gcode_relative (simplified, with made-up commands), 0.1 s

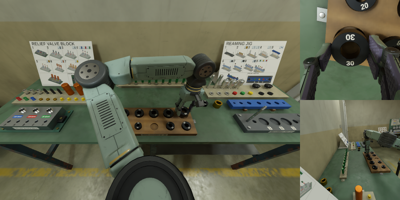R 567 -181 58, 0 0 -100, -19 98 0, 58. Base. Head 0 46. Camera 237 0 475, 69 0 -72, 0 -100 0

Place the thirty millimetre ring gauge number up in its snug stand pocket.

G91 G1 X0.0 Y0.0 Z-2.9 A0.0 B0.0 C-0.7 S48.0
